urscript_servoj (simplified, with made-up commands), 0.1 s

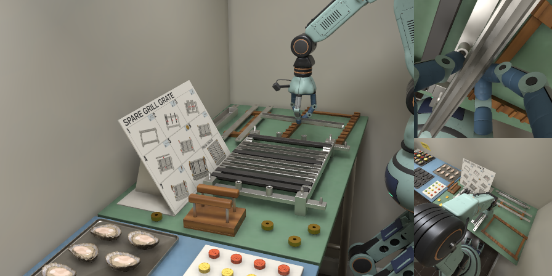R joints 14 2 123 5 46 90, 342 -78 119, 0 3 -100, -31 -95 -3, 13, tips 0 -28 147, 4 4 146, -7 5 144. Torso joints 230. Base. Camera 424 1450 664, 15 -91 -38, -99 -15 -4
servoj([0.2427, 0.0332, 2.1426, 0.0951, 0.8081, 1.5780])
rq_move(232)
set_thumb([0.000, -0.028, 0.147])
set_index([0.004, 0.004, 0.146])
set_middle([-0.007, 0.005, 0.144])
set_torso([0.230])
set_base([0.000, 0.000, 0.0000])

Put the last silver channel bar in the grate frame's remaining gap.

servoj([0.1155, 0.0830, 2.0788, 0.0705, 0.8109, 1.7053])
rq_move(254)
set_thumb([0.000, -0.015, 0.142])
set_index([-0.008, -0.006, 0.137])
set_middle([0.004, -0.002, 0.137])
